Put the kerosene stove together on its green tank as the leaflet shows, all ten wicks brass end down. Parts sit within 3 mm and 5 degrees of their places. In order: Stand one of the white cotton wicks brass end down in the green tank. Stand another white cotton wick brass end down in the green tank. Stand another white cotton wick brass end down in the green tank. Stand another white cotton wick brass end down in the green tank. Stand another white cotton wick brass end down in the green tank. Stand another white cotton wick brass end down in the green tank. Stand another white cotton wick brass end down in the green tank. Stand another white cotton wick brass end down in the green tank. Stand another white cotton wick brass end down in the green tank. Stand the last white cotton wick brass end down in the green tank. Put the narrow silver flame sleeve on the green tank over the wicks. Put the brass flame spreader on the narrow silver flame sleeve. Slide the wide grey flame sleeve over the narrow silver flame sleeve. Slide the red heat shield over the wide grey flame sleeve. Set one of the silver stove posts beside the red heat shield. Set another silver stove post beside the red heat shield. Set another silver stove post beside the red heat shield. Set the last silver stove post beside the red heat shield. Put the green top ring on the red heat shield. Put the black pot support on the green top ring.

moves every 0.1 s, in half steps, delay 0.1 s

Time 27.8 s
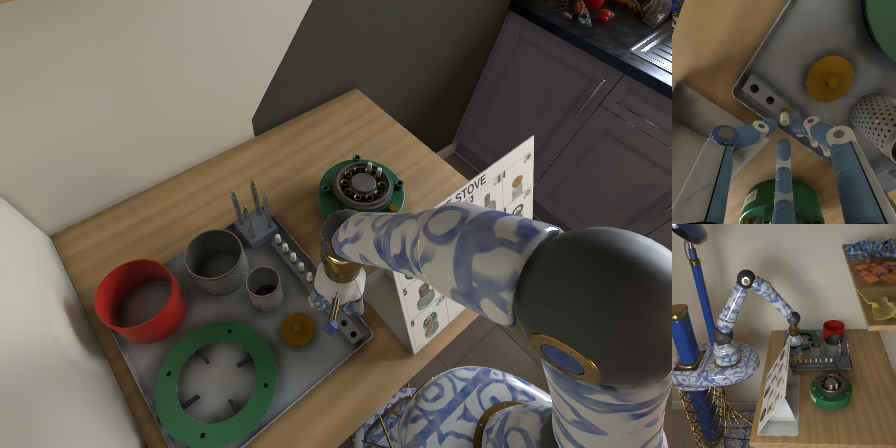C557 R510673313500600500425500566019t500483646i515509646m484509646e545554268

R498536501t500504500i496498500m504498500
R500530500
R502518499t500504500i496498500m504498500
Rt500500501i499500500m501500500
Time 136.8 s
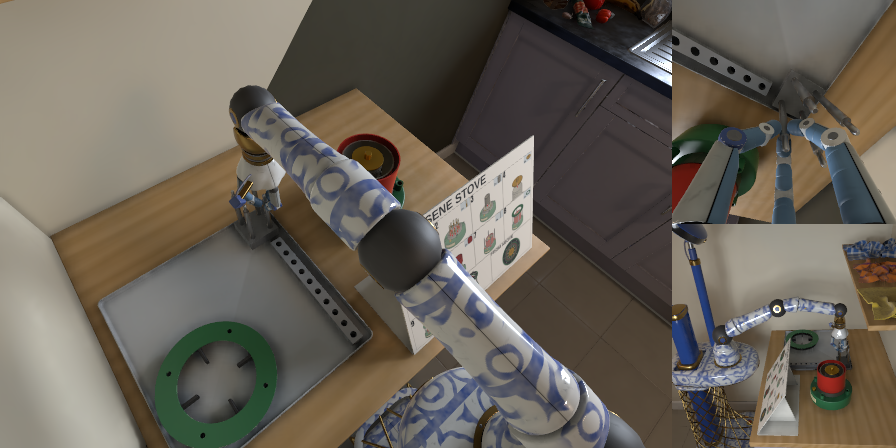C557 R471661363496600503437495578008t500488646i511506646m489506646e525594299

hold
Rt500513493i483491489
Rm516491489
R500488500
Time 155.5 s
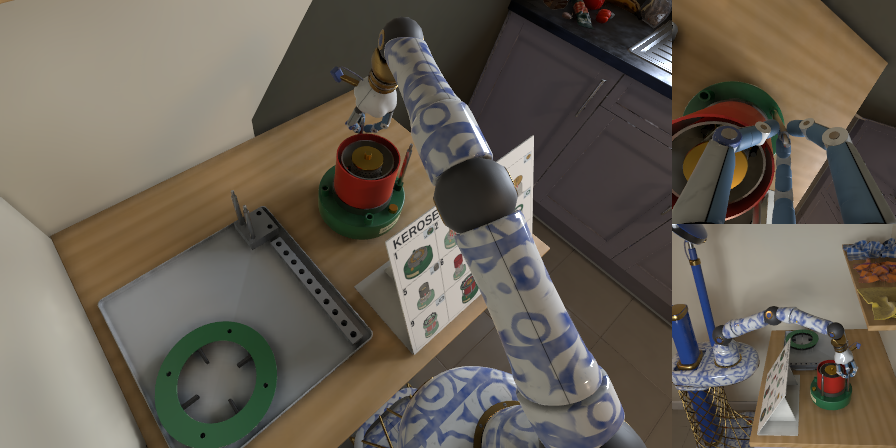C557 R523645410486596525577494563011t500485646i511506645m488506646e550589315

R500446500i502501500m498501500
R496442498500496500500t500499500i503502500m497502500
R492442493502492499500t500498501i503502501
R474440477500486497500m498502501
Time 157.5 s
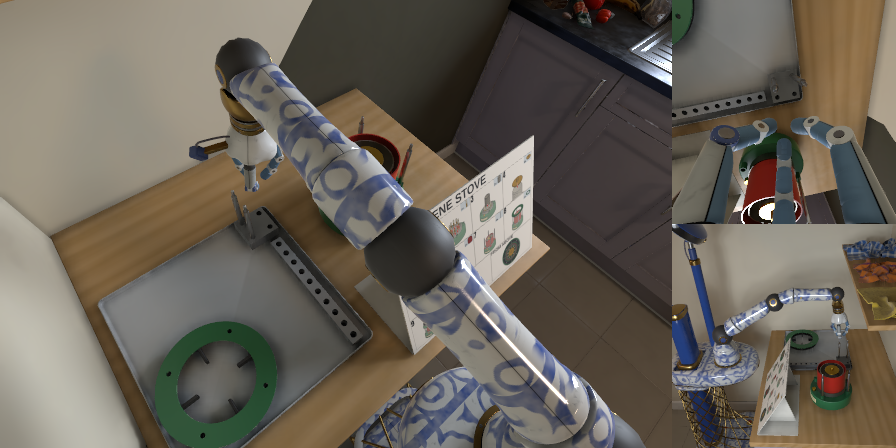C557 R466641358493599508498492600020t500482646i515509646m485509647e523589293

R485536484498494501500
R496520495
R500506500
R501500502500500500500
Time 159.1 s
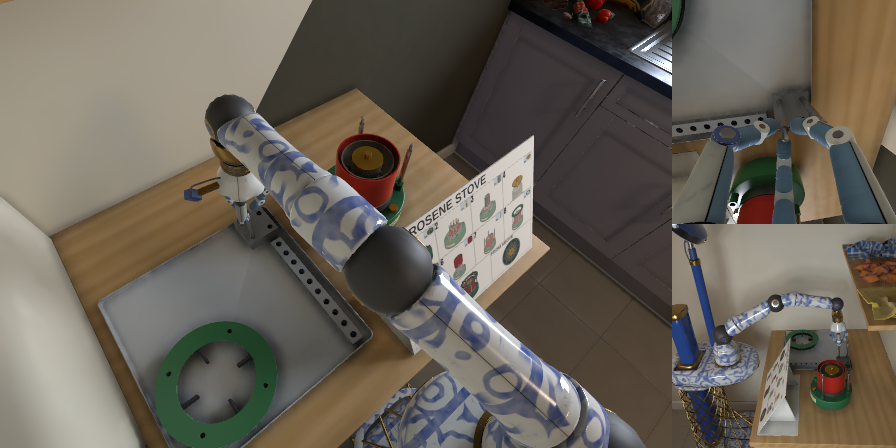C557 R462660355493599507494493600012t500486646i513507647m488507647e520592291

Rt500501499i498499499m503499498
Rt500506497i492495496m508495495
Rt500511494i485491491m515492491
Rt500514493i482490489m518490489
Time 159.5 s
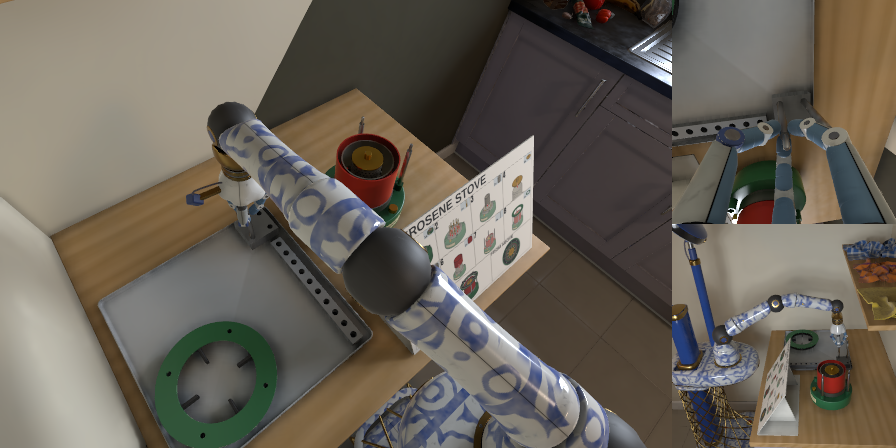C557 R462661356492599507494493600008t500488646i511506646m490506646e520592291

Rm517490489
Ri483491489
hold
R500488500
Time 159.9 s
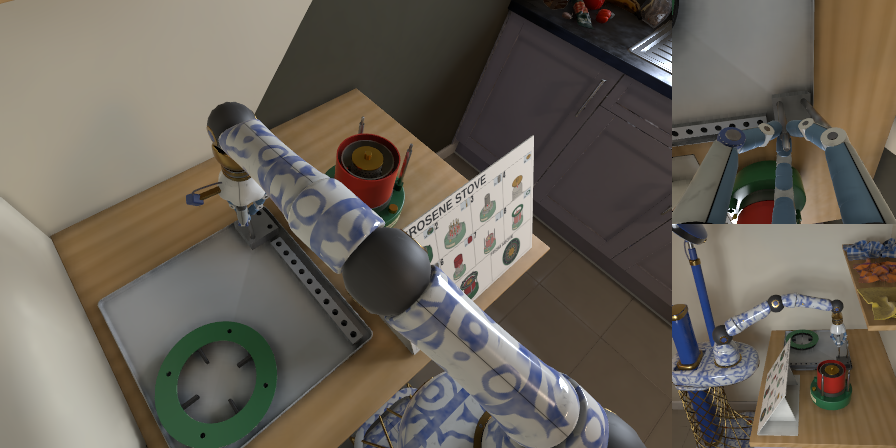C557 R462661356492599507494493600006t500489646i510506646m491505646e520592291

R500470500
R500454500
R500444500
R506436498
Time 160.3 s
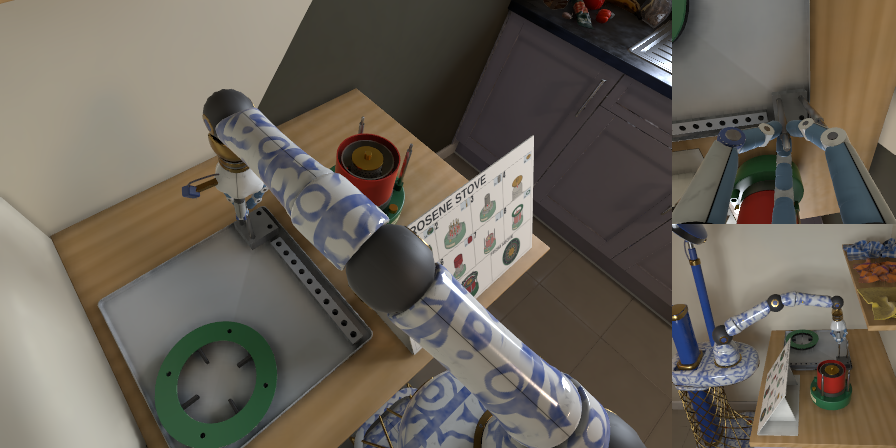C557 R462652355492599507494493600006t500489646i510506646m491505646e521590291

R516424495
R537420486
R564428475
R584446467
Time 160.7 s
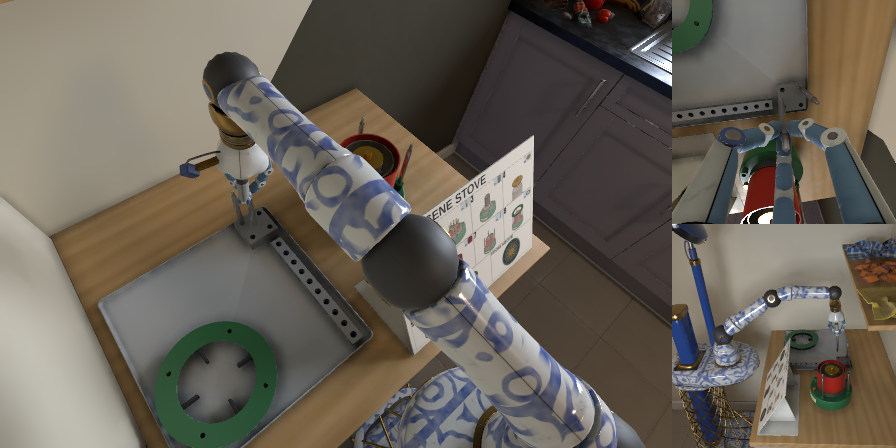C557 R470636353492599507494492600006t500489646i510506646m491505646e527577286

R598470463e548408432
R606490470
R610496482
R611496499
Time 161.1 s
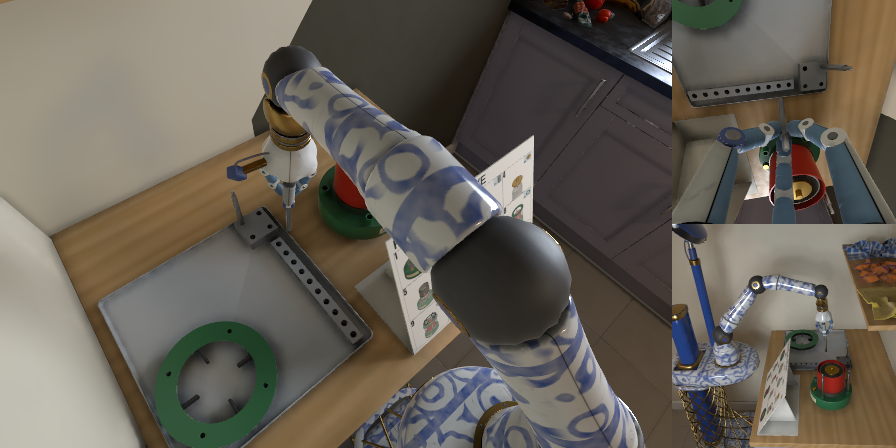C557 R492632347491599507494493600006t500489646i510506646m491505646e539559274

R609496519m515490490
R605498537
R599500552
R591506558
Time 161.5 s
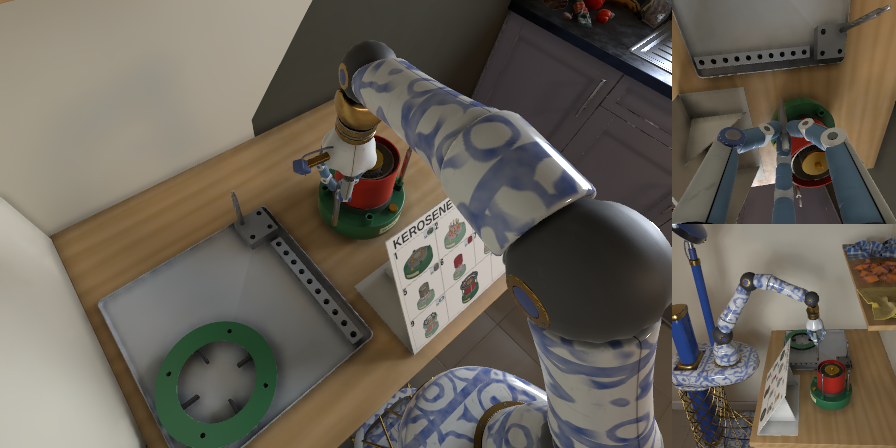C557 R515632354492599507494493600006t500489646i510506646m491505646e548555276

R585516556
R566526542
R537534524
R513530510
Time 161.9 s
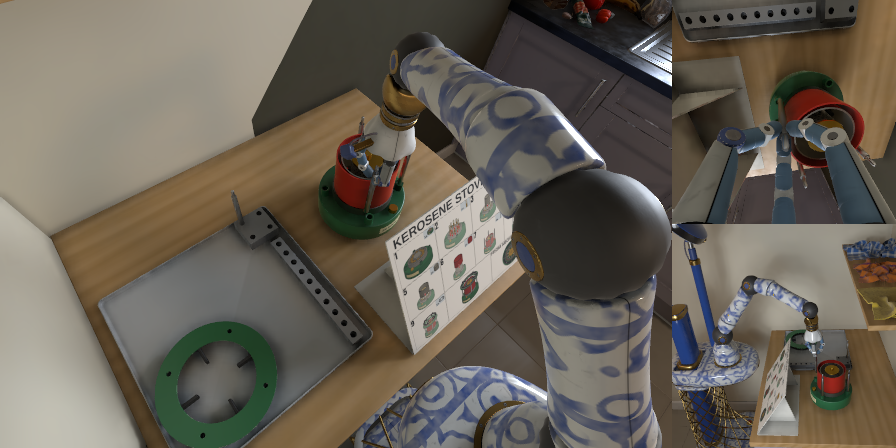C557 R529637364492599506494493600006t500489646i510506646m491505646e550557283

hold
R502502499
hold
hold
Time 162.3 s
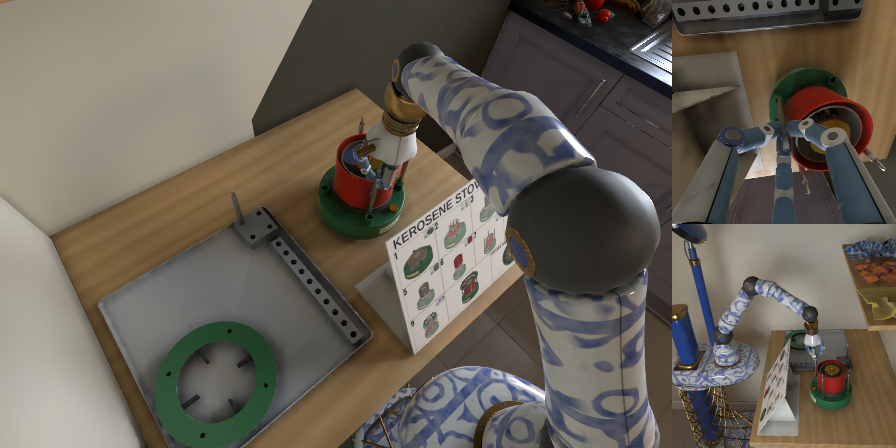C557 R529639364492599507494493600006t500489646i510506646m491505646e550557283

hold
R502500499
R504504499e495502497
R506508498
R506510498
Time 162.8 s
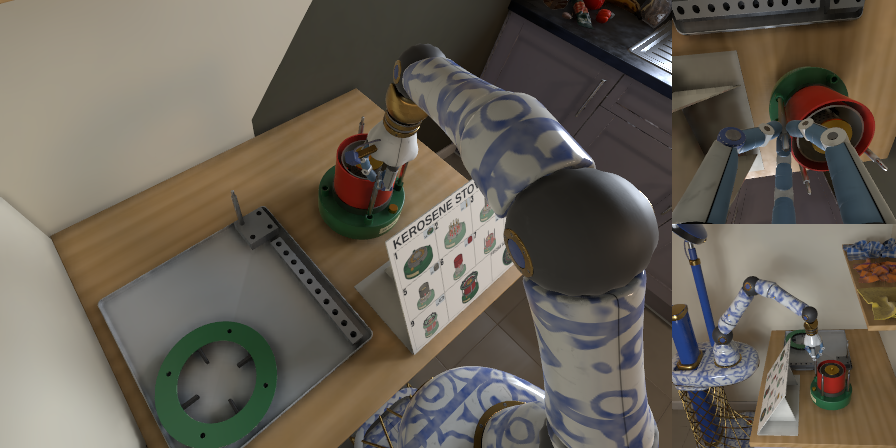C557 R530640364492599507494493600006t500489646i510506646m491505646e549557283

R504508499
R503508500
R500508500
R500508500
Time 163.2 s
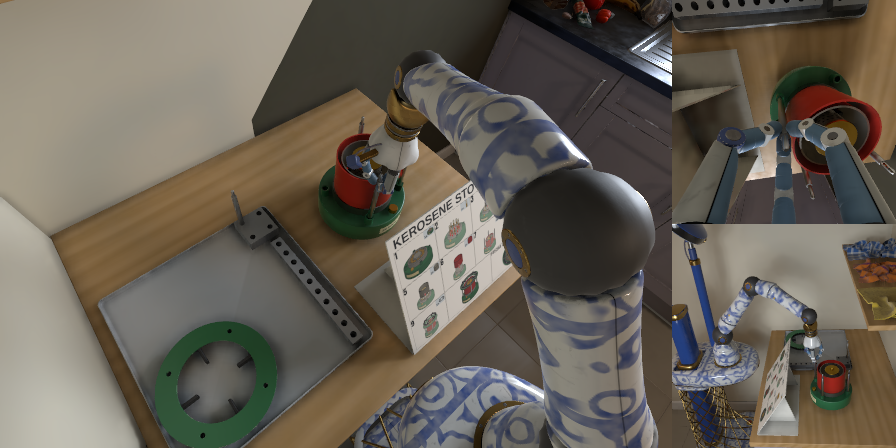C557 R530642364492599507494493600006t500489646i510506646m491505646e549557283

R500510500
R500510500
R498510501
R500510503499500498500
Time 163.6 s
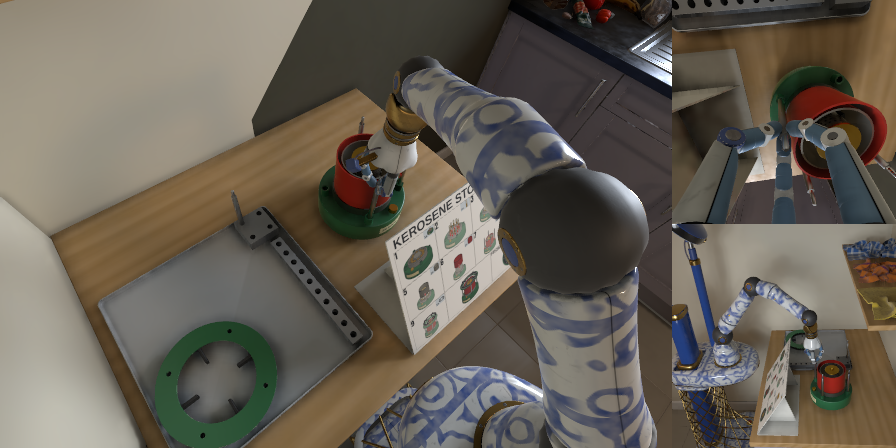C557 R530645364492600506494493600006t500489646i510506646m491505646e549558284

R500508503
R498508501499500498500
R498510501
R498510501497500500500
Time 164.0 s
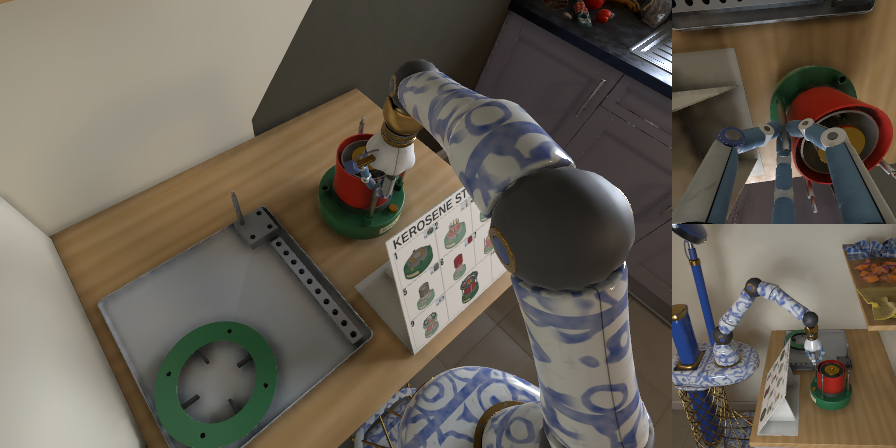C557 R530647364494600506494494600006t500489646i510506646m491505646e548559285

R498506501
R500502500
hold
R500500500
hold
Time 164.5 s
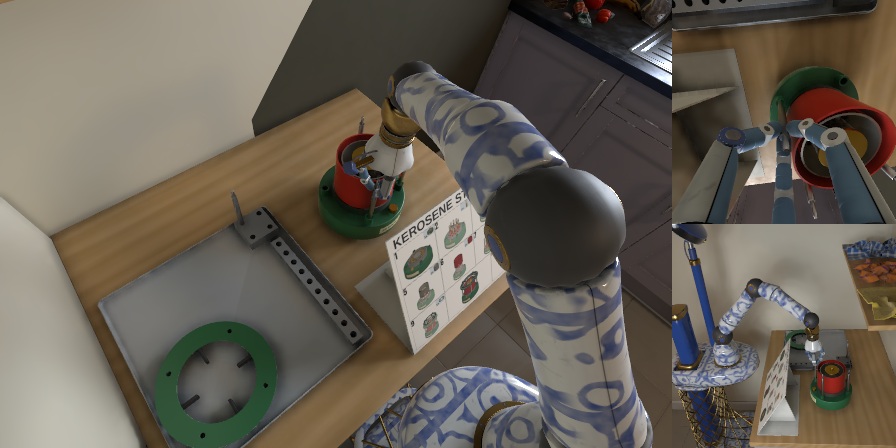C557 R530647364494600504494495600006t500489646i510506645m491505646e547560286

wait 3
Rt500513493i483491489m514490491
hold
R502500499t500506497i492496495m507495496
Rt500499500i500500501m501500500
R500498500i501500500m499501500
Rt500499500i501501500m499501500
R501488502t500498499i501501499m498501499
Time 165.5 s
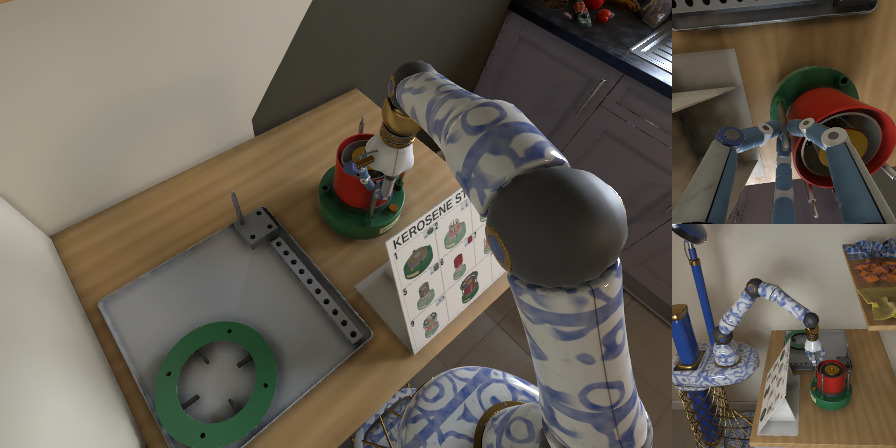C557 R530647364494600504494495600010t500487646i512506646m489506646e548560286

R500470500i502501499
R500454500t500498500
R500448500m498501501
R496444501500498500500t500497501i503502501m496502501
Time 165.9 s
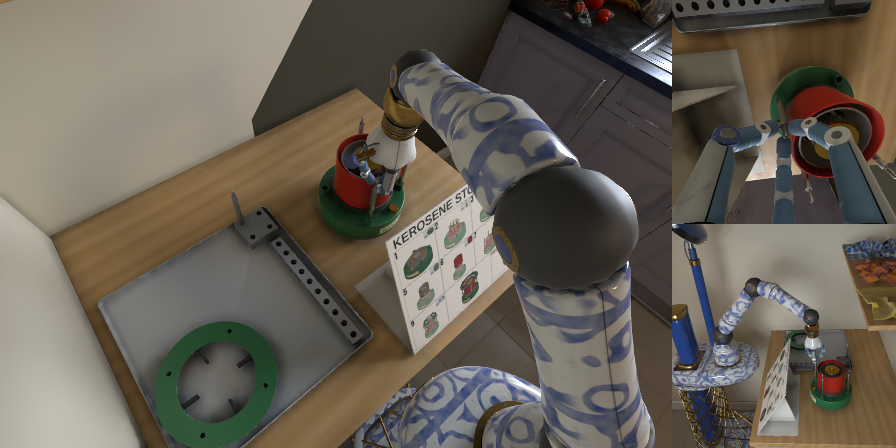C557 R530640364494600505494495600013t500485645i513507645m488507645e549558284

R490440500503496500500t500497501
R469440499504494502500
R440444501502490503500
R416464503504486502500m499501500
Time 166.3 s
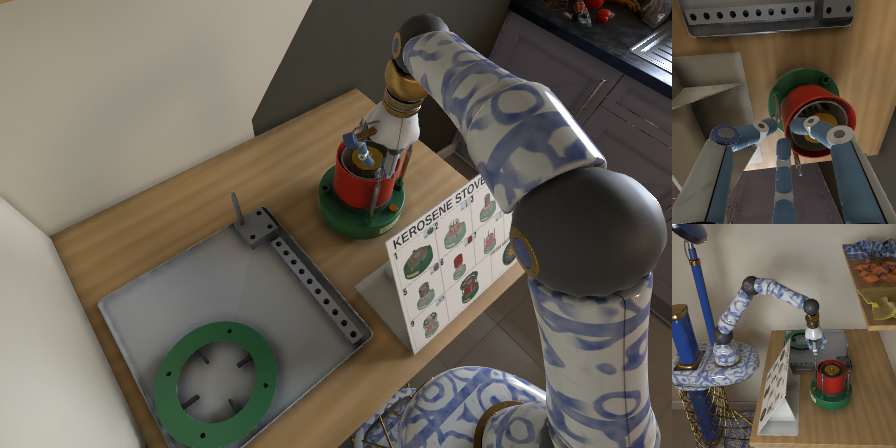C557 R525627364492600506490493599020t500482646i516509646m484509646e550557283

R402488501505486503500
R398506499507484505500
R397518502507482505500
R398524504508482504500
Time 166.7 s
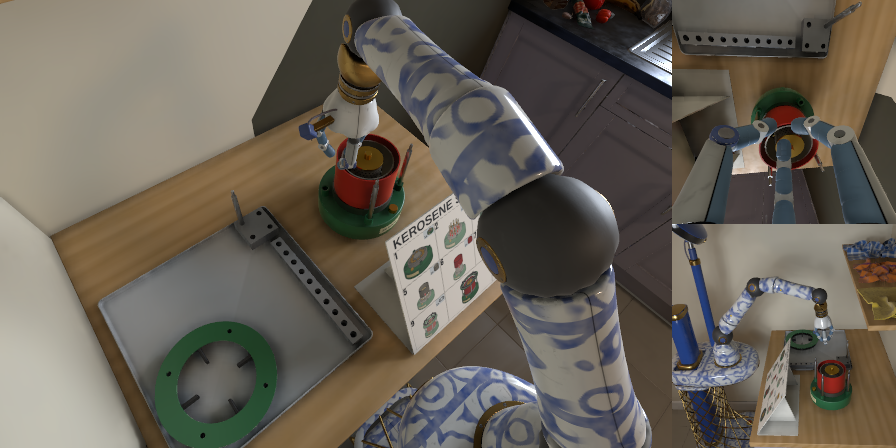C557 R504625364489599509479489597021t500482647i516509646m484509646e542563285

R400528502509482505500
R399530501509482505500
R400530502509484505500
R400534502508484504500
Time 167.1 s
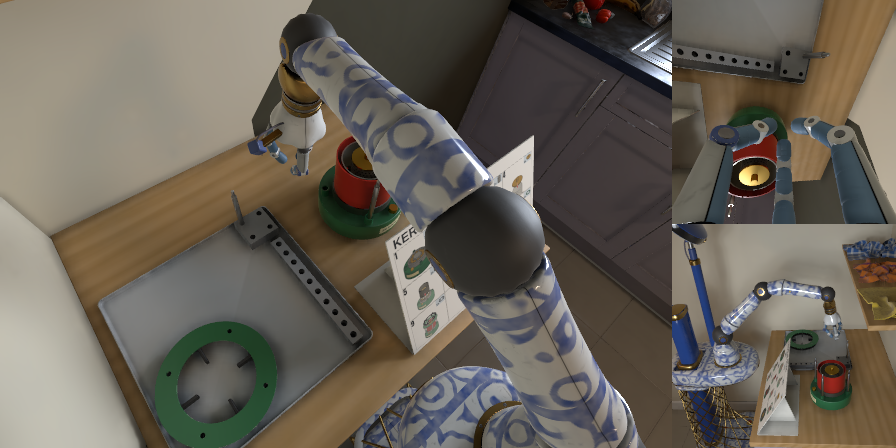C557 R479632364485598514465482592021t500482647i516509646m484509646e533572289

R403536503508486504500
R410540502508488504500
R418546503505490503500
R441546503502492503500
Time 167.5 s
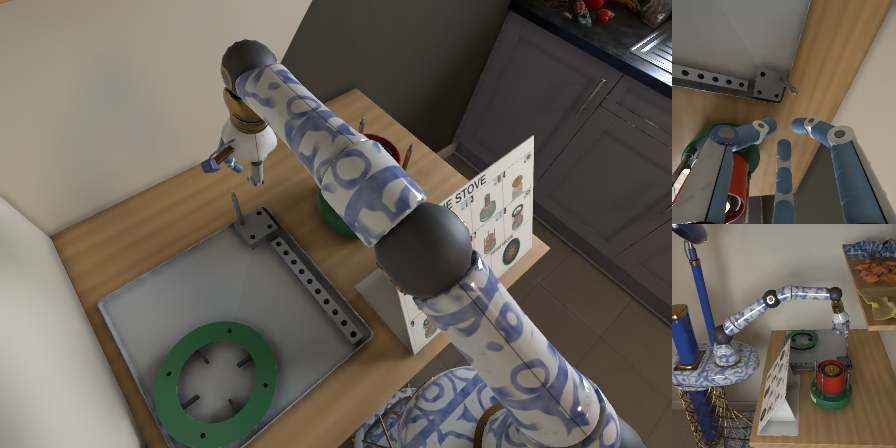C557 R461639364483597517458477588021t500482647i516509646m484509646e525588295

R468542502502496503500
R490526500
R497510500
hold
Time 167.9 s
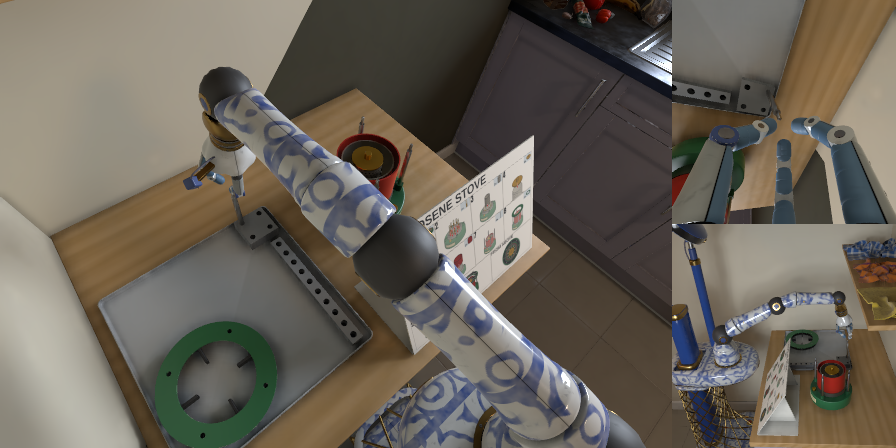C557 R455647364481597518456476586021t500482647i516509646m484509646e523592295

R501500502
hold
hold
hold
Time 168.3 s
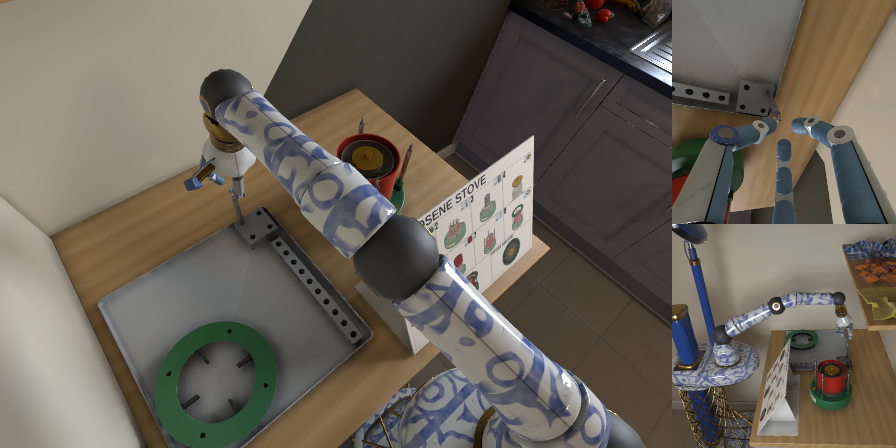C557 R455647365481597518456475586021t500482647i516509646m484509646e523592295

hold
R501516502
R501532502500498500500
R500546500
R500550500t500503500i498499500m502499500
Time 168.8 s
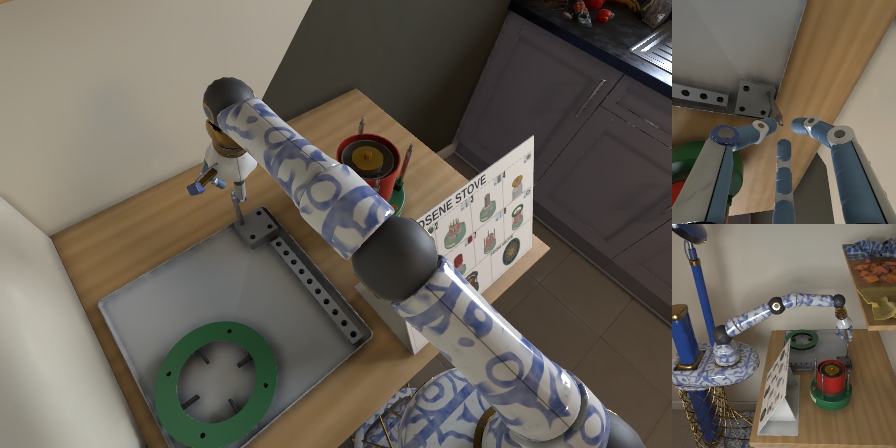C557 R455653365481597517455475586021t500482647i516509646m484509646e523592295

R499546498t500505500i497498500m504498500
R499534498t500505500i496498500e488510494
R500518500t500505500i496498500m504498500
Ri496498500m504498500
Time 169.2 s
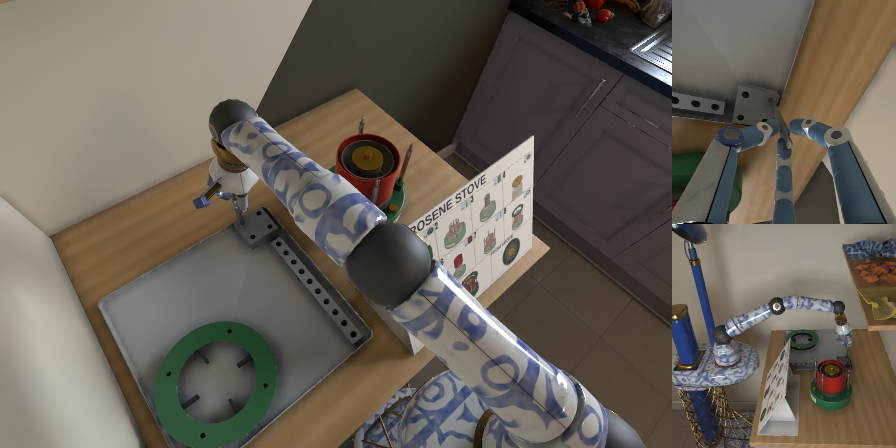C557 R455661365481597517455475586012t500487647i512507646m487508646e521594294

Rt500503499i497498499m503498499
Rt500508496i490494494m510494494
Rt500513492i484491489m516490489
Rt500512493
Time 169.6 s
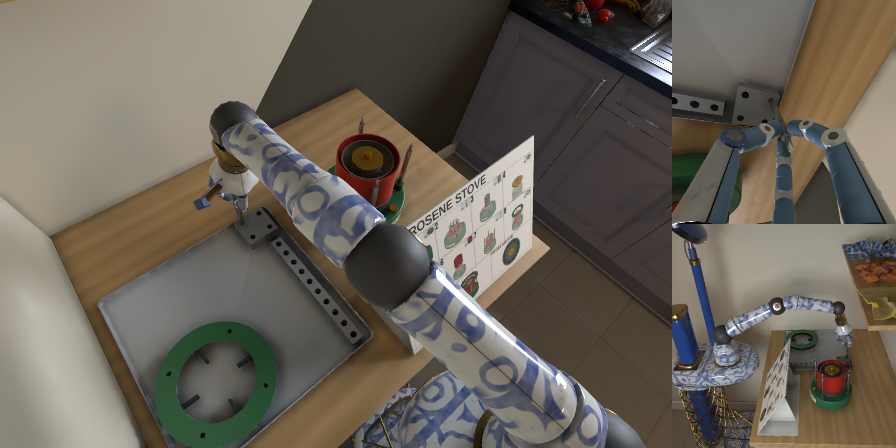C557 R455661365481597517455475586007t500490646i510506646m489506646e521594294

Rt500512493i484491490m516491490
Ri484491490
R500490500m517490489
R500472500
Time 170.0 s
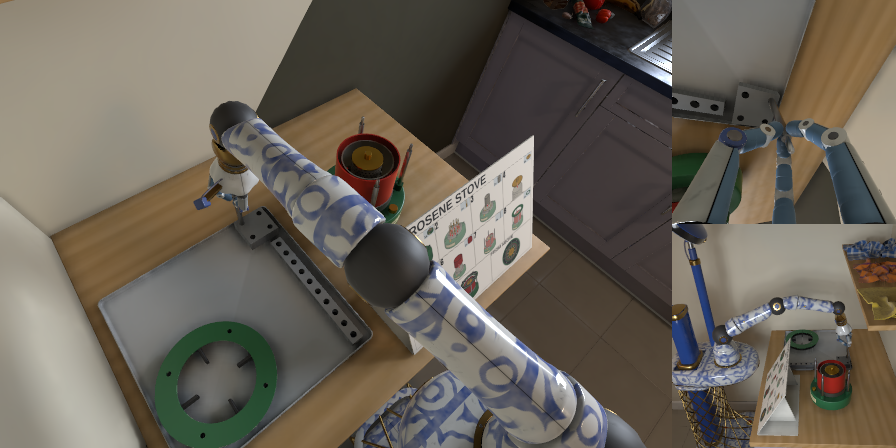C557 R455660365481597517455476586006t500490645i510506645m490506646e521594294

R500456500
R502448499
R504442502499500498500
R511434504
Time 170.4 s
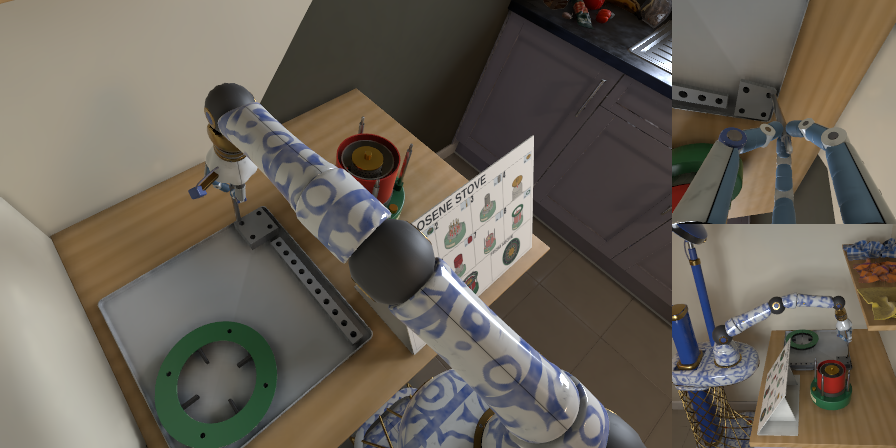C557 R455649365481597517455476586006t500490645i510506645m490506645e523593295

R527432512499498498500
R550430519499496498500
R569440527498496497500
R586458532498496497500
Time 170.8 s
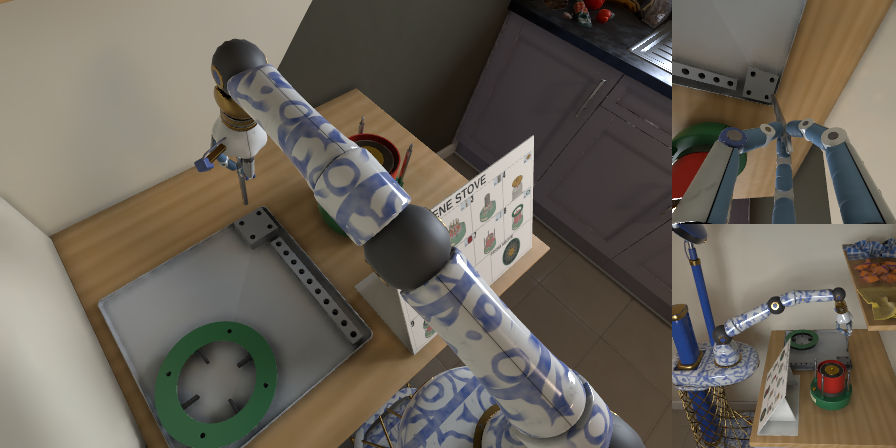C557 R467634370482597516452478585006t500490645i510506645m490506645e528588298

R591476535498496497500
R594486535498496497500
R597494536498496497500
R597500536498498497500
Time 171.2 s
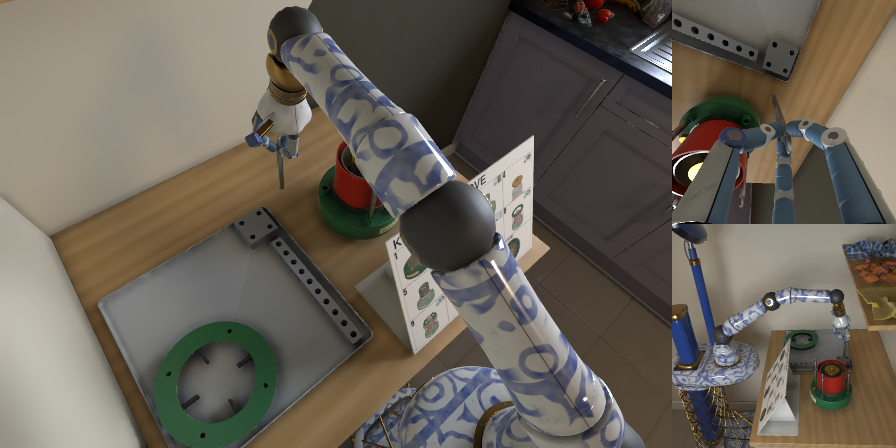C557 R485632377483598514450480584006t500490645i510506645m490506645e537578299

R593508534498498497500
R583518531498498497500
R563524525
R536530513e502500503
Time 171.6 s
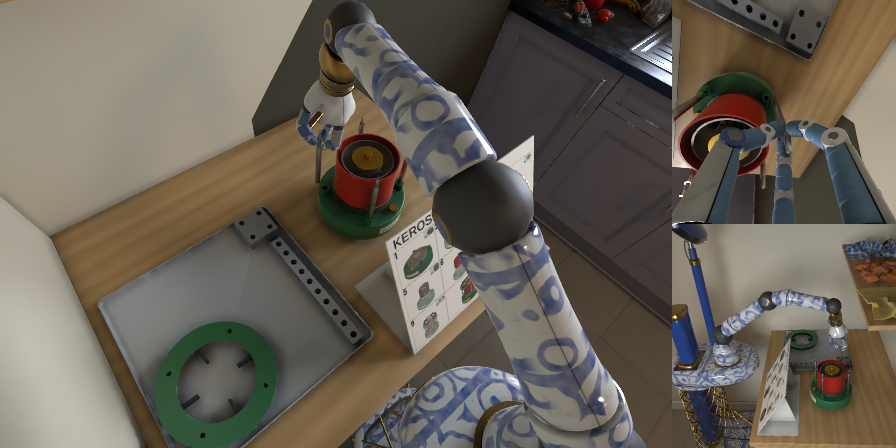C557 R504636384484598512449482584006t500490645i510506645m490506645e544575302

R514526504
hold
hold
hold
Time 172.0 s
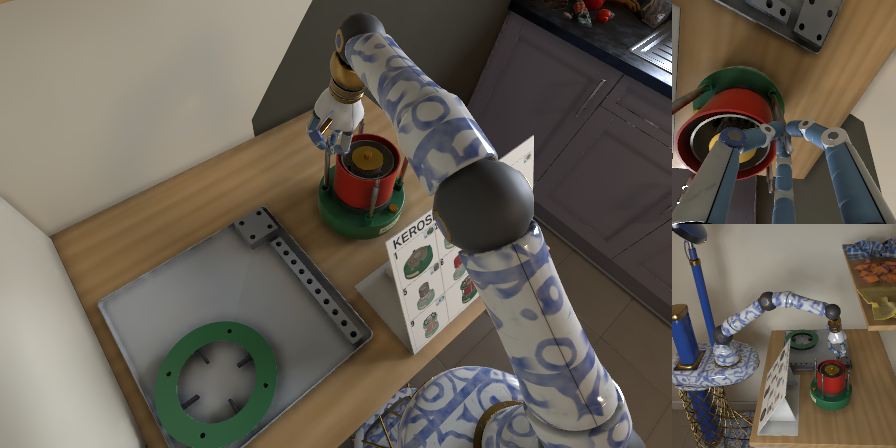C557 R504639385485598512449482584006t500490645i510506645m490506645e543575302

hold
R500500500
R500500500500498500500
hold
hold
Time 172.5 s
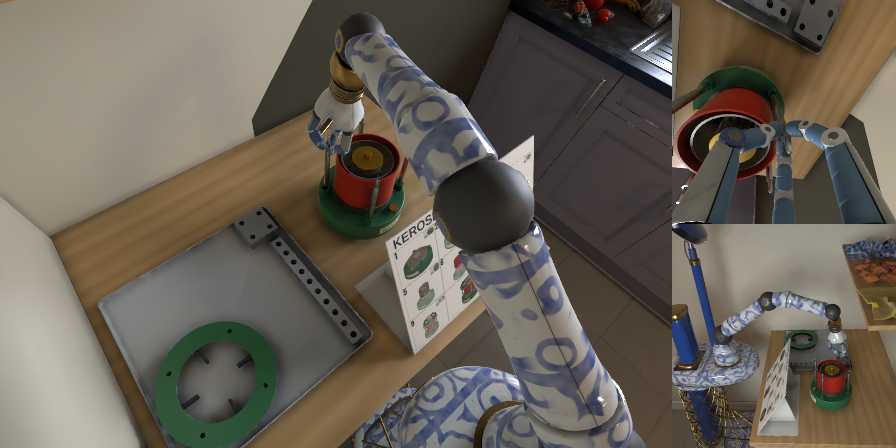C557 R504639385485598512448482583006t500490645i510506645m490506645e543575302

R502502499
R500506500
R499508498
R499510498
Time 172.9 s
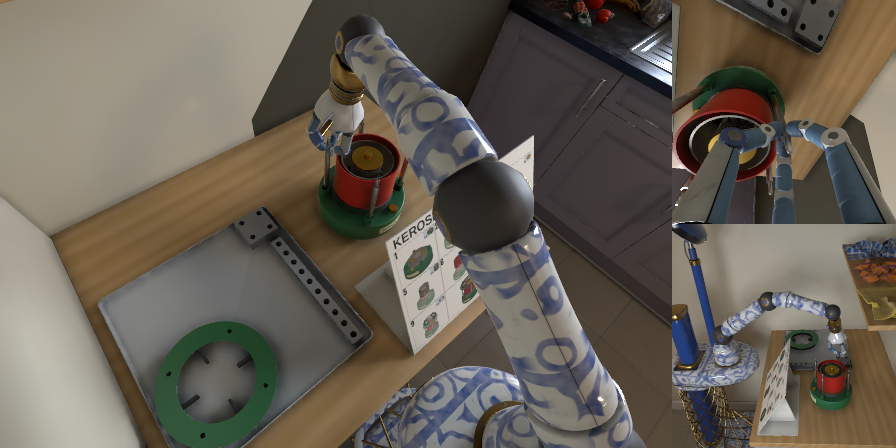C557 R504640384485598512448482583006t500490645i510506645m490506645e543575302

R500510500
R500510500
R500508500
R500508500
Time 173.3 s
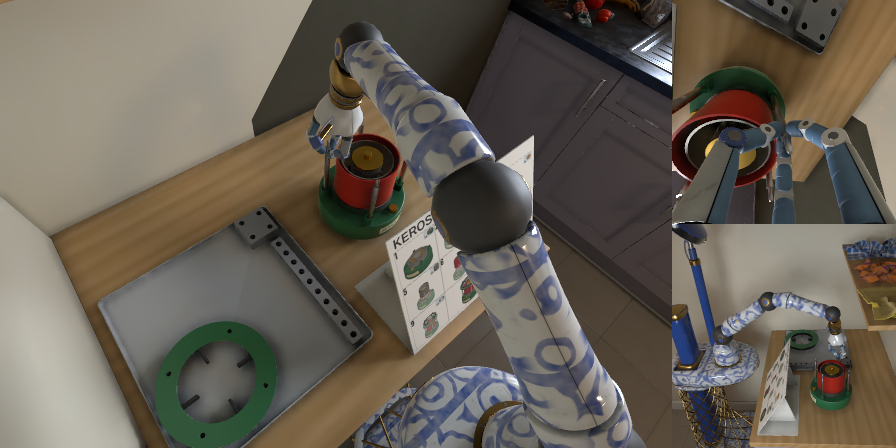C557 R504642384485598512448482583006t500490645i510506645m490506645e543576302

R500508500
R499510498502500499500
R500510497
R500508497
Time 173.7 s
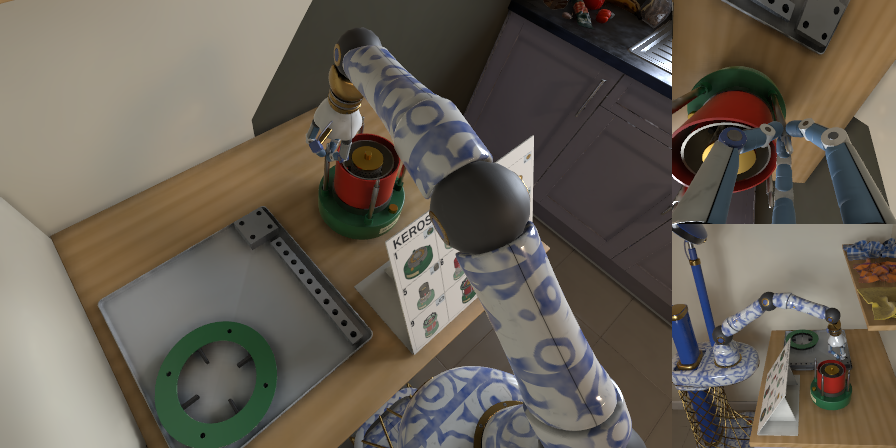C557 R504645384485598512448482583006t500490645i510506645m490506645e542576301

R500508497
R499510498502500499500
R499510498
R500510497502500499500
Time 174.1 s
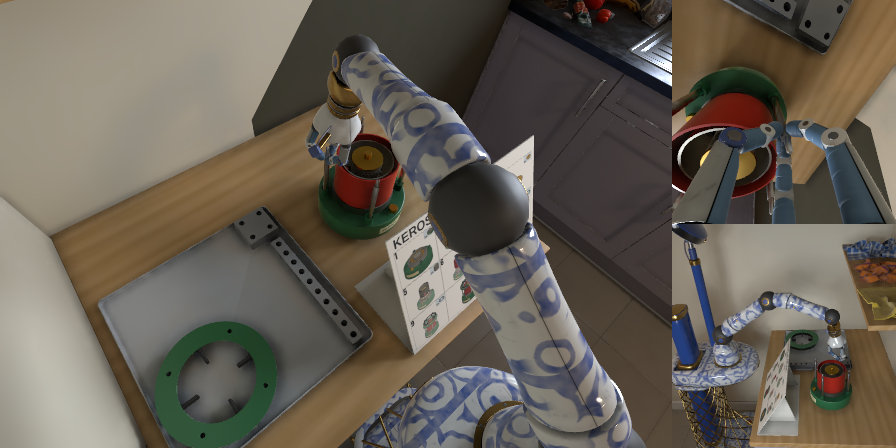C557 R504647384486598513448481583006t500490645i510506645m490506645e541576301

R502506499
R500498500
hold
hold
